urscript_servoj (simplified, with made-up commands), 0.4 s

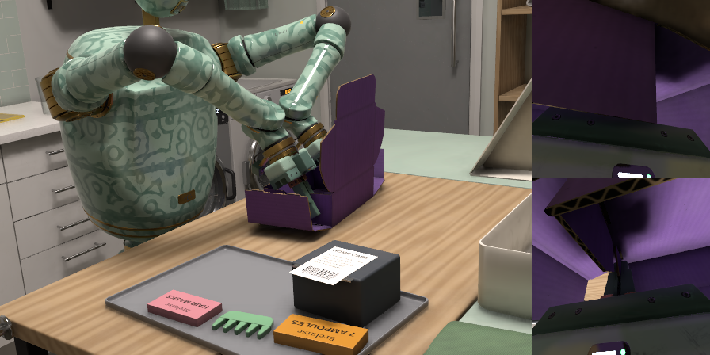R joints 121 13 -127 106 -133 64 -97, 550 -44 34, 52 5 -86, -9 100 0, 2. L joints 124 30 -137 129 -162 79 -79, 507 175 29, 64 9 -76, -13 99 0, 34. Torso joints 265. Base. Camera 1247 -1114 459, -58 77 -26, 80 59 -6
right: servoj([2.1068, 0.2220, -2.2120, 1.8484, -2.3173, 1.1096, -1.6936])
right: rq_move(250)
left: servoj([2.1567, 0.5197, -2.3897, 2.2431, -2.8200, 1.3733, -1.3703])
left: rq_move(176)
set_torso([0.265])
set_base([0.000, 0.000, 0.0000])

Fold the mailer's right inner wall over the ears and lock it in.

right: servoj([2.1041, 0.2212, -2.2127, 1.8439, -2.3140, 1.1079, -1.6965])
right: rq_move(254)
left: servoj([2.1515, 0.5157, -2.3956, 2.2439, -2.8437, 1.3831, -1.3592])
left: rq_move(254)
set_base([0.000, 0.000, 0.0004])
